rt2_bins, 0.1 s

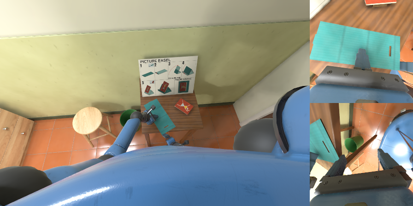R 245 -133 734, 45 16 -88, -83 -28 -48, 94. L 426 -84 780, 20 -58 -79, -94 -33 0, 0. Base. Camera 91 -12 1701, 44 -8 -89, -19 -98 0

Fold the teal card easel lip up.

0 130 128 137 128 128 129 0 128 128 128 127 127 129 255 128 128 128
